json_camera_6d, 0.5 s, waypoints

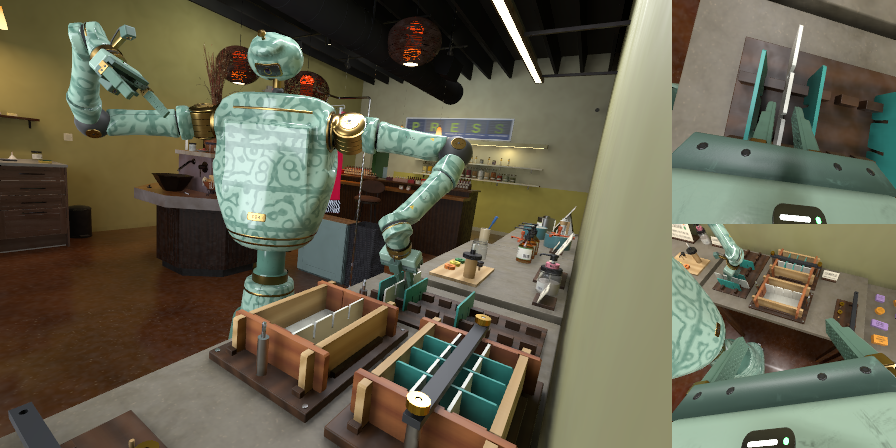R -427 -274 783, 69 72 -11, -13 -2 -99, 110. L 206 170 1035, 24 77 59, 80 18 -57, 24. Base. Camera 1245, 10 -98 -18
{"right": {"position": [-0.427, -0.274, 0.783], "rotation": [0.714, -0.695, -0.085, -0.135, -0.017, -0.991], "gripper": 0.110}, "left": {"position": [0.206, 0.170, 1.035], "rotation": [0.547, -0.606, 0.578, 0.803, 0.183, -0.567], "gripper": 0.024}, "base": [0.000, 0.000, 0.000]}

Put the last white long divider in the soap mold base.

{"right": {"position": [-0.427, -0.275, 0.783], "rotation": [0.714, -0.695, -0.085, -0.135, -0.017, -0.991], "gripper": 0.110}, "left": {"position": [0.205, 0.184, 1.037], "rotation": [0.546, -0.606, 0.578, 0.803, 0.183, -0.567], "gripper": 0.024}, "base": [0.000, 0.000, 0.000]}
